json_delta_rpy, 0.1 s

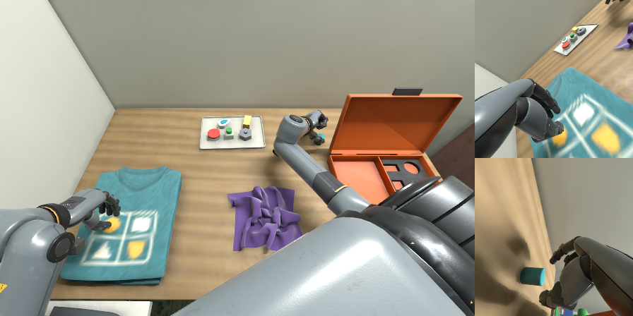R 447 -579 61, -40 -65 -65, 76 -63 16, 35, tips 17 11 123, 27 81 125, 6 43 75, -13 40 67. L 437 165 127, -2 1 -100, -81 58 2, 14, tips 17 -31 124, 25 -62 125, 6 -62 125, -14 -63 121. Base. Camera 114 -35 655, 52 -28 -81, -47 -88 0

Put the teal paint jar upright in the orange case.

{"right": {"position": {"x": -0.4, "y": 0.1, "z": -8.8}, "rotation": {"roll": -0.3, "pitch": 0.1, "yaw": 0.2}}}
